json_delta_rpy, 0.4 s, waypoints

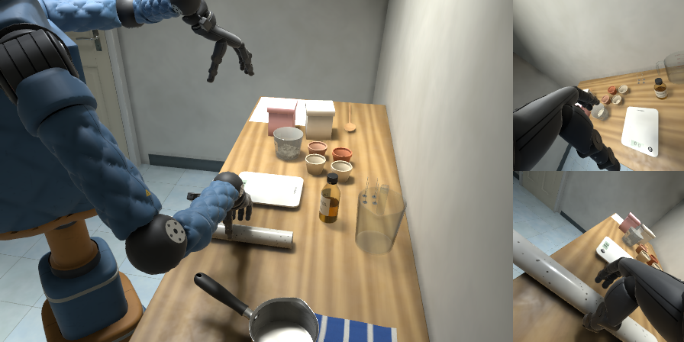R 390 -199 946, -1 0 -100, 69 72 0, 62, tips 17 7 124, 27 86 125, 6 85 125, -16 85 121. L 497 -26 1301, 0 0 -100, -100 0 0, 96, tips 17 13 122, 29 -106 123, 6 -107 125, -18 -107 121. Camera -22 -943 1641, 47 71 -53, 83 -55 0

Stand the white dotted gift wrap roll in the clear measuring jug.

{"right": {"position": {"x": 0.1, "y": 0.1, "z": -18.2}, "grip": 0.51, "thumb": {"thumb_x": 0.0, "thumb_y": 6.2, "thumb_z": 0.0}, "index": {"index_x": -0.3, "index_y": -8.2, "index_z": 0.0}, "middle": {"middle_x": 0.0, "middle_y": -7.9, "middle_z": 0.0}, "ring": {"ring_x": 0.3, "ring_y": -8.0, "ring_z": 0.0}}, "left": {"position": {"x": 0.2, "y": 0.1, "z": 0.0}, "rotation": {"roll": -0.1, "pitch": -0.1, "yaw": 0.0}}}
